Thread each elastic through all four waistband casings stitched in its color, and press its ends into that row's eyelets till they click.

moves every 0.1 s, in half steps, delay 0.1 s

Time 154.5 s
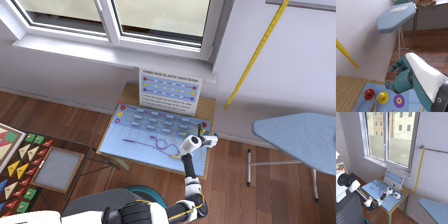C561 R570761360523569568595500467017t515525624i515570626m507544574r490541566l479539560e529719256

Rt499496501i499505501
Rt499485502i499516501
Rt500473501i500525500
Rt501470498i501528497
Rt501478497i501520497
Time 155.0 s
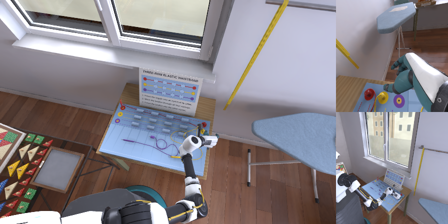C561 R570761360523569568595500467049t515504626i515591627m507544574r490541566l479539560e529719256

Rt500489497
hold
hold
hold
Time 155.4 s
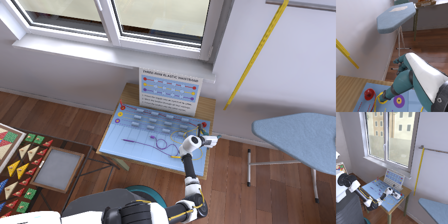C561 R570761360523569568595500467071t515489623i515604624m507544574r490541566l479539560e529719256

R495496497498496499500t500514501i500491501
R489496496495492497500t500516500i500488501
R482498492490486494500t500515496i500489500
R475498488486480492500t500511490
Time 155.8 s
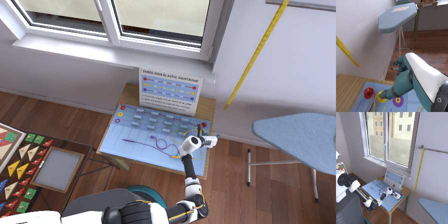C561 R568761359522571567596498471051t515502624i515593627m507544574r490541566l479539560e529719254

R471498486484474488500t501512484i500492488
R467500485480472486500t501511487i500488482
R465502484479470488500t501513492i501490484
R465504484479468488500i501491492
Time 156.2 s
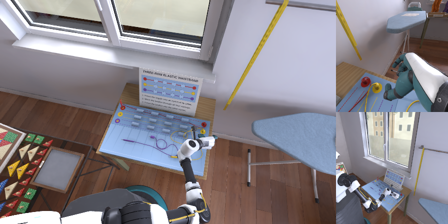C561 R563762356517577562599488488032t517516609i516581615m507544574r490541566l479539560e531718250

R467504485479470488500t501510499i501490498
R467504485479470488500t500503500i500496500
R465504484479468488500t499500499i500498499m500500499r500500499l500500499
R466504483479470488500t500496500i501496500m499500500r500499500
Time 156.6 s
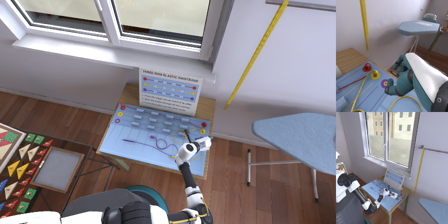C561 R555764352510586551596479517016t517527606i517570607m507544574r490541566l479539560e533716243

R466504483481470489500t501500500
R466504483481468489500t501503501m500500501
R467504481479468488500t500504500i500497500
R466504483479470488500t500502500i500499500
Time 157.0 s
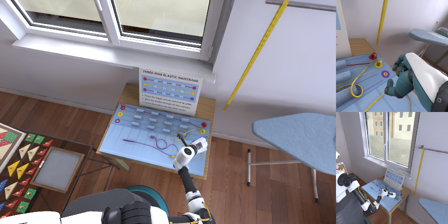C561 R547766348508592539587475542013t518527607i518566607m506544574r490540566l479539559e535714239

R464504482479470488500t500504498i501494498m500500498r500501498l500501499
R465506480481468489500t500501500i500499501m500500499r500501500l500500501
R465504480481468489500t500503499i500496499m500500499r500500499l500500499
R468504479481468489500t500499501i499502501m500500501r500500501l500500501
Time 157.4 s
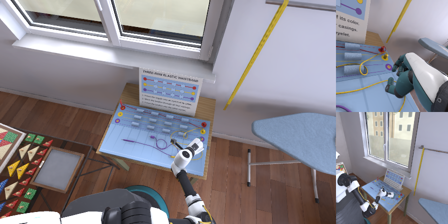C561 R540768343508596527572475565008t517530606i518563607m506544573r490541566l479539559e536713236

R466504478481468489500
R466506478482468487500
R466506478482470487500
R467504477481468489500
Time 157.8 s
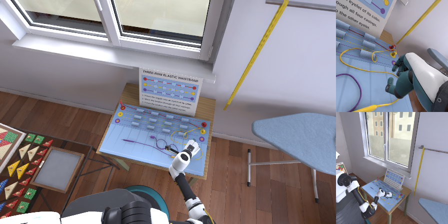C561 R534769338512598516553480583010t517529606i518564608m506543574r490540566l479539560e536712233

R467504477481468489500
R467506477481468489500
R468506475481468489500
R471504474481468489500
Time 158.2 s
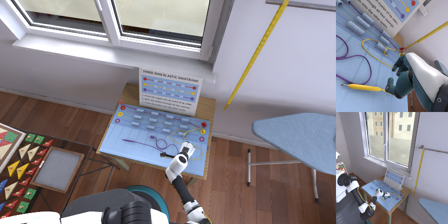C561 R528771333517598507533488594010t517529606i518564608m506544574r490540566l479539560e536712231

R473504475484470491500
R477504480488474493500
R483502486491482492500
R488500493493490496500
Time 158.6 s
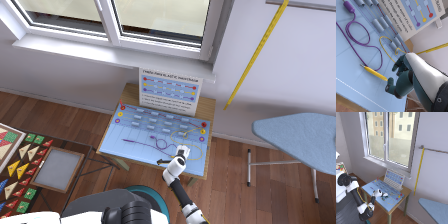C561 R523772327524597500511497599010t517529606i518564608m506544574r490540566l479539560e536711228

R492500498
R498498499500498500500
hold
R497498501
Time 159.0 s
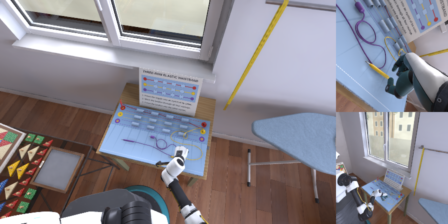C561 R522772326526597499506500600010t517529606i518564608m506544574r490540566l479539560e535712227

hold
hold
hold
hold
R499498502
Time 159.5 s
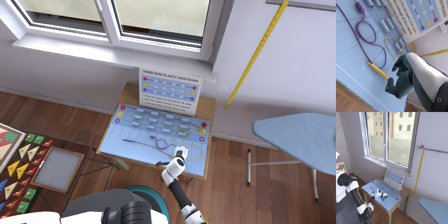C561 R522772326526597499506500600010t517529606i518564608m506544574r490540566l479539560e535712227

hold
hold
R496498502
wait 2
R495504497498504492500
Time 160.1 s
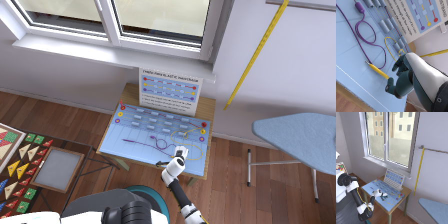C561 R522772326526597499506500600010t517529606i518564608m506544574r490540566l479539560e534712228

R493512496497508485500
R492520498500506488500
R493522500500502496500t500505500i500495500
R497520501
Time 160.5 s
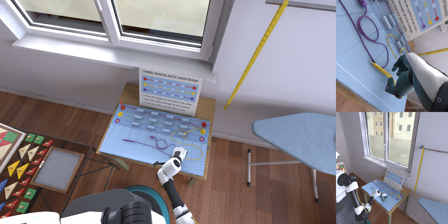C561 R521776325532595497510500600008t517530607i518563608m506543574r490540566l479539560e523721226

R499514502i501495500
R500508500t500502500i501495500
R497504501i501495500
R497498501t500502500i500495500
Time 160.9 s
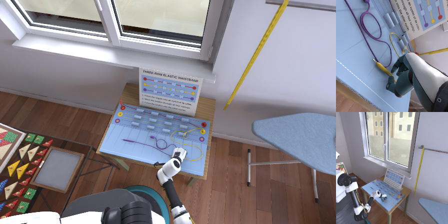C561 R521779326532595497510500600001t517534607i519558608m506543574r490540566l479539560e522722226

Rt500503500i500495500
Rt500503500i500496500
R498500499t500501498i500497498
R498498499t501507495i502493495m500500498r500500497l500500498
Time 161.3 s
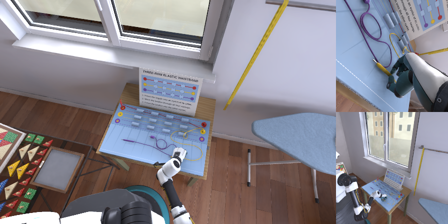C561 R521779326532595497510500600000t517536607i519554609m506543574r490540566l479539560e522722226

R498492499t502512492i503488491m500500497l501500497
R499476502t502514492i503487491m500500497r500500497
R499464502i502489493m500500497r500500497l501501497
R497450501t501511495m500500497r500500497
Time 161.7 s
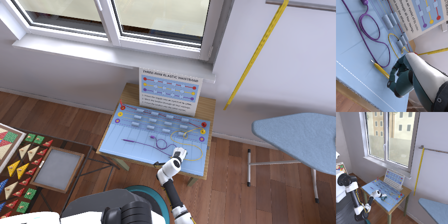C561 R521775326532595497510500600000t518539604i520550605m506543570r490540562l479540556e525720226

R497448501i502490495m500500497r500500497l500500498
R497464501t501512494i502490494m500500497r500500497l500500498
Rt502512493i503489493m500500497l500500498
R497496501t502513493m500500497r500501497l500501498
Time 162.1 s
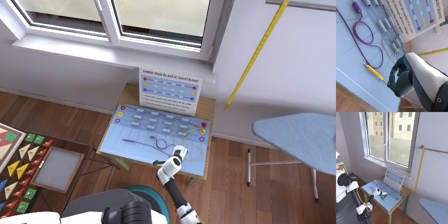C561 R521768325532595497510500600000t518540605i520550606m507544567r491540559l479540554e530716227

Rt501512494i502490494m500500497l500501498
Rt501507497i501494497m500500497r499501497l500501498
Rt501503498i501497498
R498506499501502503500t500500498i500501499m500500501r500500501l500500501
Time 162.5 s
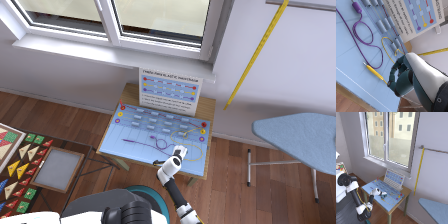C561 R521768325532595497510500600000t518540606i521550607m507544563r490541556l478541551e530716227

R499516497500502507500t500494500i499508501m500500506r500499504l501497503
R499522497499504509500t500490501i499514501m500500511r500499508l501498505
R499522497501504510500t500490502i498513501l500499504
R498522499502504508500t500494501r500500504l500500503
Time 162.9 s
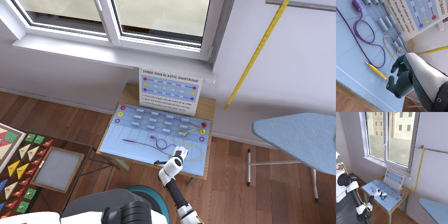C561 R521772325526596497512500599007t517531606i519563608m507543573r490540563l479539556e531715227

R499522497502502508500t500498500r500500502
R498524499501502505500i499500500r500500502l500500502
R497526501r500500502
R497522501t500501500i500499500l500500502
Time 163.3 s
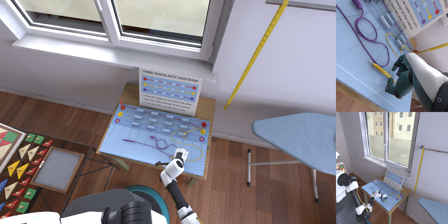C561 R521778324522597497514500599011t517529606i518565608m507544574r490540565l478539558e528717225

R497516501
R499508502
hold
hold
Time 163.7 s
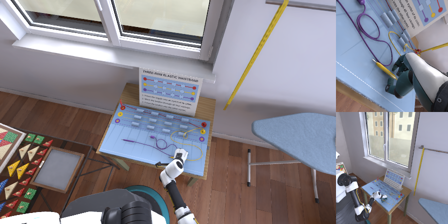C561 R521780325522597497514500599009t518530606i518564607m507544574r490540566l478539559e526719225

Rt500504500i500496500
Ri500495500
R498500499t500504500
Ri501495500
Rt500502500
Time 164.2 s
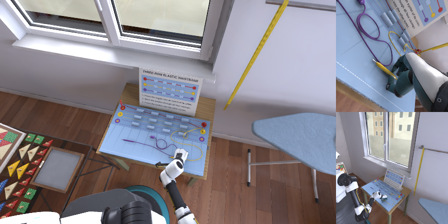C561 R521781324523597497514499599002t518534606i518559607m507544574r490540566l478539559e526719225

Rt500502500i500496501
Rt500499500i500501501
Rt501503498i501497498m500500499r500500499l501500499
Rt501508495i502492495m500500497r500500497l501501498
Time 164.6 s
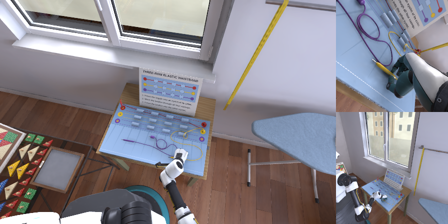C561 R521780324522597497514499599001t517534607i519557608m507544574r490540566l478539559e526719225

Rt501513493i502488493l501500497
Rt501511494m500500497r500500497l501500497
Rt501512494i501488494m500500497r500500497l500500498
R497498501i501488493m500500497r500500497l500500498
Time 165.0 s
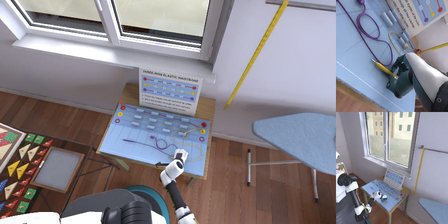C561 R521780324522597497514499599000t518536605i520555607m507544570r490540563l479539556e526719225

Rm500500497r500500497l500500498
R499500502m500500497r500500497l500501498
R499500502t502511494i501489493m500500497l500501498
Rt502513493i502488492m500500497r500501498l500501498
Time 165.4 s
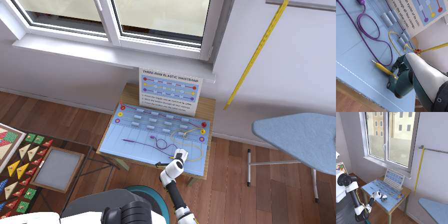C561 R521780324522597497514499599000t517536606i520555607m507544566r490540559l479540553e526719225

Rr500501498
Rm500501498l500501499
Rt501511494i502489493r499501499l500501499
Rt502512493i503488492
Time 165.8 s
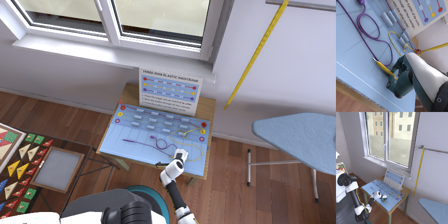C561 R521780324522597497514499599000t518536606i519555607m507545563r490541557l478541551e526719225

R497496501r500501499
R497490501t502512494r500502499
R499480502t501509496i502490495
R499470502500504500500t501505498i501494497
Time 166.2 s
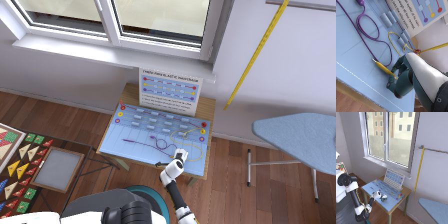C561 R521779325522597497514500599000t518536605i519555607m507545563r490543556l478542551e528718225

R497462501500512500500t500504499
R497464501500516500500
R497478501
hold
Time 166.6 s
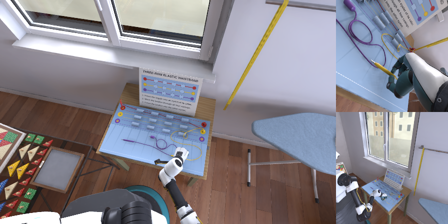C561 R521773324522597496522499598000t518536606i519555608m507545563r490543556l478542551e530716226

hold
hold
R498486503499502497500
R499472506501502494500
R499452513505502491500
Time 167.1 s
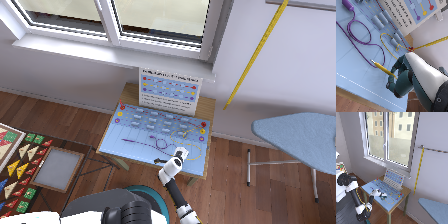C561 R521771325523597495523499597000t518536606i519555608m507545563r490543556l478542551e530716227

R501434519507504488500
R501412526508504482500
R500400528509504480500
R502396529511506481500t501506497i502493495
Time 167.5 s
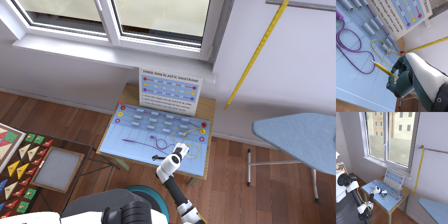C561 R522758328531595499524493597000t518536606i519555608m507545563r490543556l478542551e532715231

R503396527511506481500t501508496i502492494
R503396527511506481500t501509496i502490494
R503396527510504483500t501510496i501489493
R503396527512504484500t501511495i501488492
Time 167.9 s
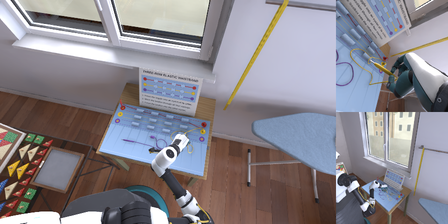C561 R524736334544590506526481595000t518536606i520555607m507545563r490543556l478542551e534716240

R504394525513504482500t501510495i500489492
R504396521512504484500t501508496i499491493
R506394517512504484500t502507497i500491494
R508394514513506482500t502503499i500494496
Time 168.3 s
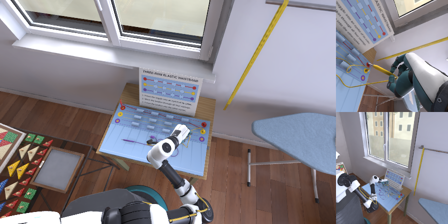C561 R525714340554583512526470592000t517536606i521555608m507545563r490543556l478542551e534715253

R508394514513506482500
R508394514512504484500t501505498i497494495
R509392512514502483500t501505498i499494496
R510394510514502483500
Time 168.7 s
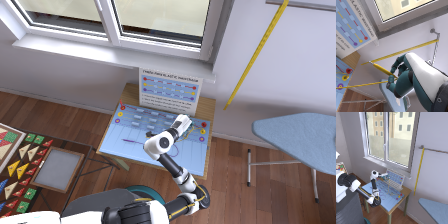C561 R529691343564575517525458588000t518535606i519555607m507545563r490543556l478542551e532714267

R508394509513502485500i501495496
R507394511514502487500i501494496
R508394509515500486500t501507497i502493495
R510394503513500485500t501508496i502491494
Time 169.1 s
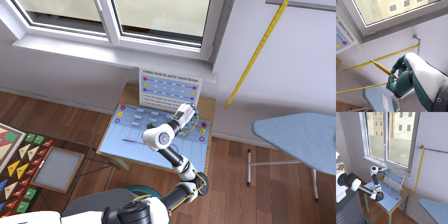C561 R532665346573564524521446582000t518536606i519555607m507545563r490543556l478542551e530706283

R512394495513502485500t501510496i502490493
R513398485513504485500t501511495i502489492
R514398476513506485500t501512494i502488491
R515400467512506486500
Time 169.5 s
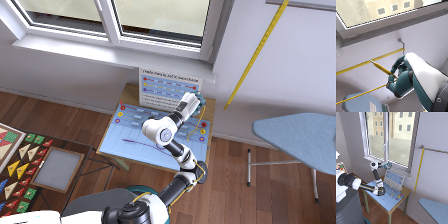C561 R536646345579555528516438576000t519536606i519555607m507545563r490543556l478542551e529700291

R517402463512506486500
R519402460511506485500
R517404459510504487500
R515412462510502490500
